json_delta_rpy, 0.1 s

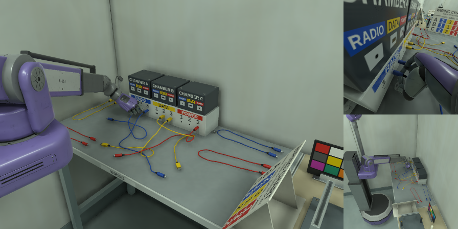R 679 324 785, 49 7 -87, 14 -99 0, 0, tips 17 37 103, 19 58 103, 7 32 72, -8 28 65, -17 31 57. Base. Camera -95 -701 1423, 62 63 -46, 70 -71 -2

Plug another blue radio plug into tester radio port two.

{"arm": {"position": {"x": 1.0, "y": 0.3, "z": -0.1}, "middle": {"middle_x": -0.1, "middle_y": 1.0, "middle_z": -1.5}, "ring": {"ring_x": 0.1, "ring_y": 0.9, "ring_z": -1.4}}}
